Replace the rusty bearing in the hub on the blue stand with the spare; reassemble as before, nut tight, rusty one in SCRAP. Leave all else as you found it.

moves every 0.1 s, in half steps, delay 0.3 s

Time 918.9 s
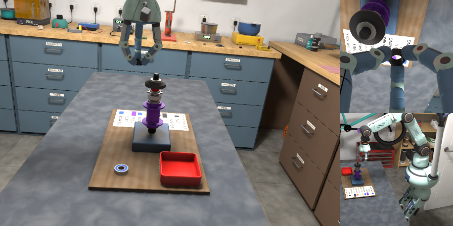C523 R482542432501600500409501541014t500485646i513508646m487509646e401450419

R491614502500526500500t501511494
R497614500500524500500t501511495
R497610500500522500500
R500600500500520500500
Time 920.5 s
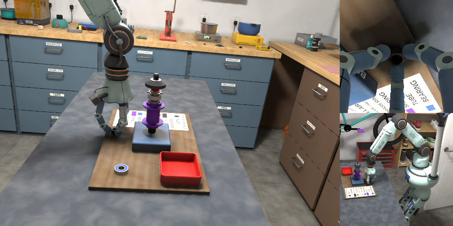C523 R470594434500600500446500584020t500482646i516509647m485510646e417464424

R500472500
R500444500500502500500
R500416500500504500500
R500398500500506500500
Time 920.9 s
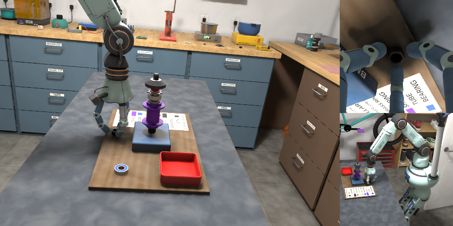C523 R471593434500600500446500584029t500478647i520512647m481512646e417463424

R502390499500506500500
R503390500498506501500
R504390499500504503500
R512392499501504502500t500494500i505503500m495502500
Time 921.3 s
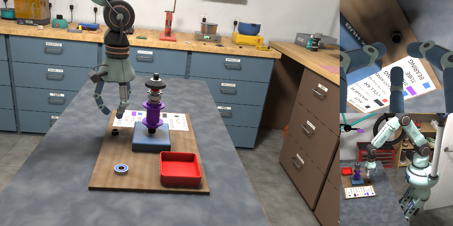C523 R470576434501600500448500586029t500478647i520512647m481512646e408455422

R534408492500508500500t500483500i514508500m486507500
R561428484500510500500
R587460479498510501500
R598486477498510501500m495503500
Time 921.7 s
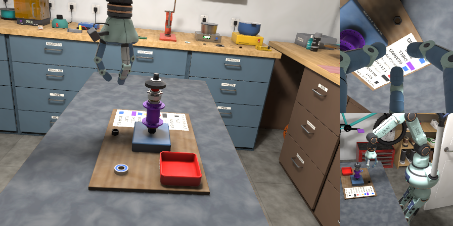C523 R471553434500600500452500588031t500477647i520512647m480512646e397447420

R583500480500508500500
R558504484502506499500
R531502492
R513500498499502498500
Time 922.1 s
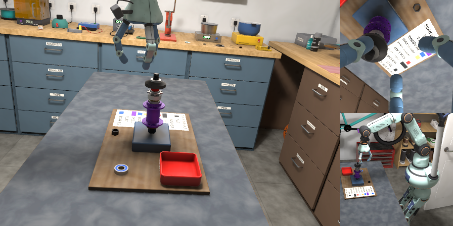C523 R488542430500600499458500591061t500461647i533519647m467519646e406453419

R503500500
R500500500500500500500
hold
hold
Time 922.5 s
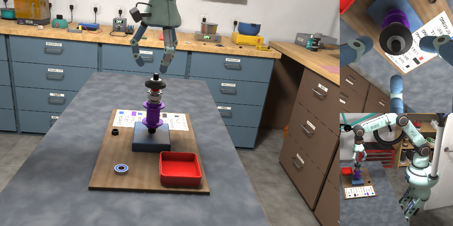C523 R496542428500600500461500592062t500461647i534520647m466519646e413458419

R498520501
R498542501
R500558500
R500564497
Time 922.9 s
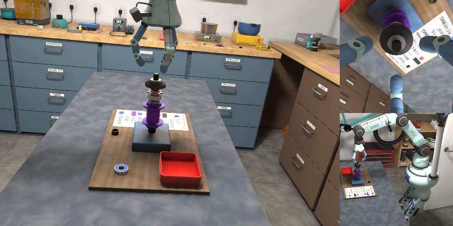C523 R496542428500600500461500592062t500461647i534520647m466519646e413458419

R499556498
R500540500
R500530500
R500522500
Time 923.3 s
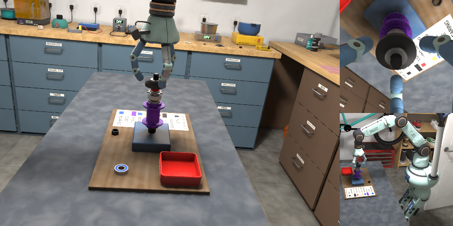C523 R496554428500600500461500592062t500461647i534520647m466519646e415461419

R500512500
R500504500
hold
Rt500505500i496497500m504498500
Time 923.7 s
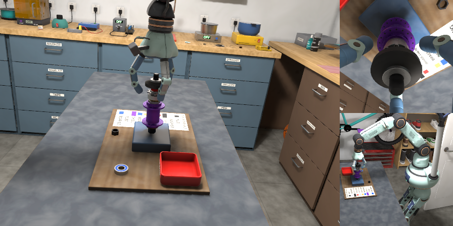C523 R496561428500600500461500592062t500461647i534520647m466519646e417463419

hold
Rt500505500i496497500m504498500
Rt500505500i495497500m504498500
Rt500505500i495498500m504498500
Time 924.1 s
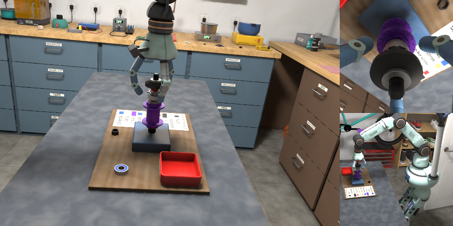C523 R496561428500600500461500592059t500463647i532519647m468519646e418463419

Rt500505500i495498500m504498500
Rt500505500i495498500m504498500
Rt500505500i496497500m504498500
Rt500505500i496497500m504498500
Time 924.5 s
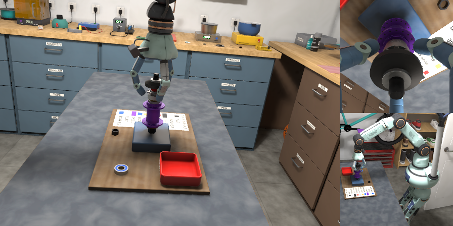C523 R496561428500600500461500592047t500469647i527515647m472516646e417463419

Rt500505500i496497500m504498500
Rt500505500i495497500m504497500
Rt500500499i499500500
Rt500504498i495497497m504497498
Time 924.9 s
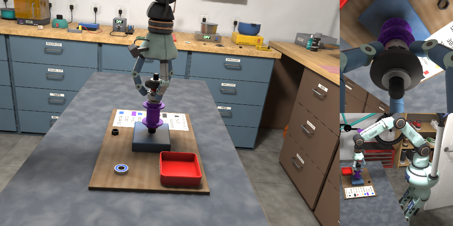C523 R496561428500600500461500592036t500475647i522513647m477514646e417463419

Rt500510496i487492494m511493495
Rt500517493i480488489m518490490
Rt500517493i480488489m519489490
hold
hold
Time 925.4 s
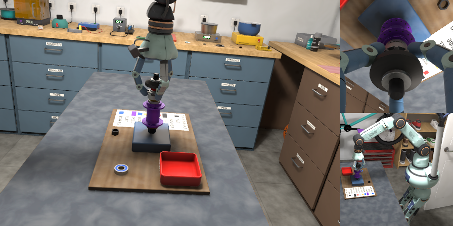C523 R496561428500600500461500592031t500477646i520511646m479512646e418463419

R500480500
R500458500
R500434500
R500420503
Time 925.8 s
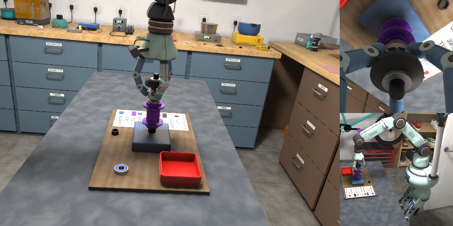C523 R496561428500600500461500592029t500478646i519511646m479512645e418463419

R498422504
R494434512
R481462532
R467484552
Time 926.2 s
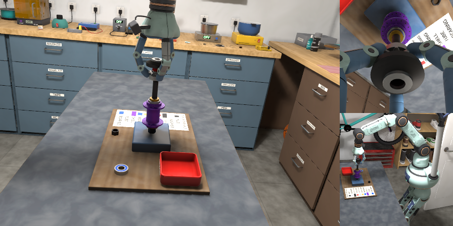C523 R496546428500600500461500592029t500478646i519511646m480512645e414460419

R453498573
R447504585
R447520585
R452538579
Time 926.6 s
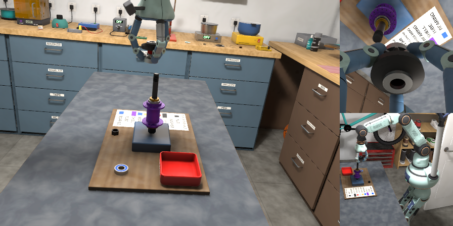C523 R491540437500600500461500592029t500478646i519511646m480512645e409456421

R461562562
R472582543
R486598521
R495602506
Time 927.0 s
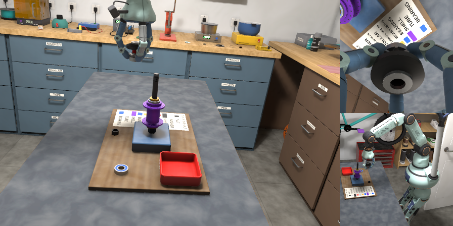C523 R480546454500600500461500592029t500478646i519511646m480512645e403452427

R498604501
R500604500
R499596498
R499584498
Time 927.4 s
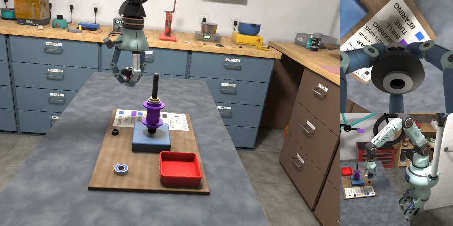C523 R477567458500600500461500592029t500478646i519511646m480512645e408457432

R497564500
R498542501
R500528500
R500524500t500512495i485491493m514492494
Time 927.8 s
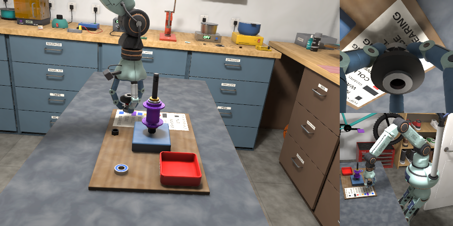C523 R477587458499600500461500592029t500478646i519511646m480512645e417466435

R500514500t500504498i495497498m505497498
Rt500499500i501500500m499500500
Rt500497500i503501500m497501500
Rt500495500i504502500m496502500
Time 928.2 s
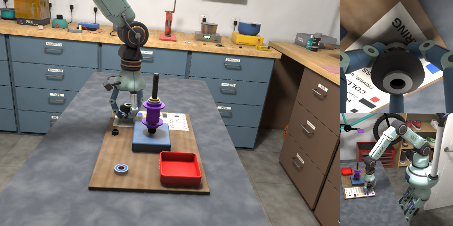C523 R477594458500600500461500592030t500478646i520511646m480512646e420470436

R500500500500502500500t500484500i514508500m486508500
Ri512508500
Rt500490500i509506500m492505500
Rm498501500
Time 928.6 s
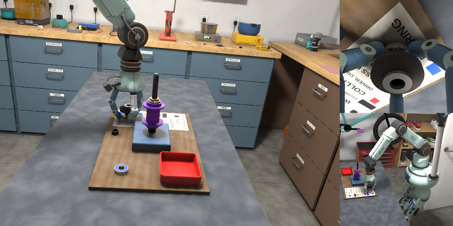C523 R477594458500600500461500592037t500474646i523513646m476514646e420470436

R500494500
R500472500500498500500
R500446500500496500500
R500420500500496500500
